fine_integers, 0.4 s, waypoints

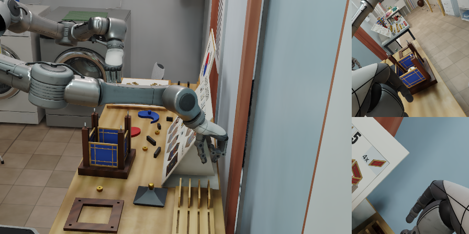R 876 -185 163, -1 1 -100, 94 34 -1, 5, tips 16 35 134, 17 66 136, 7 47 80, -11 44 72. L 481 250 202, 0 0 -100, -17 98 0, 17, tips 15 -27 134, 16 -75 136, 7 -46 80, -11 -44 71. Base. Camera 848 -1397 842, -6 91 -41, 100 9 4
87578,-18452,16311,-17968,-25603,26,529,1601,3498,13395,1681,6614,13557,711,4680,7999,-1056,4356,7150,48098,24951,20239,-2726,31251,39,1692,1481,-2747,13370,1643,-7473,13550,673,-4644,7995,-1074,-4358,7091,0,0,0

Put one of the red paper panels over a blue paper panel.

88300,-18606,7164,-21785,-22662,-89,535,1569,3421,13401,1668,6580,13557,687,4692,7973,-1054,4355,7160,48112,24991,20210,-2726,31257,28,1725,1473,-2705,13418,1596,-7472,13547,661,-4663,7985,-1074,-4346,7037,-15,-1,-1
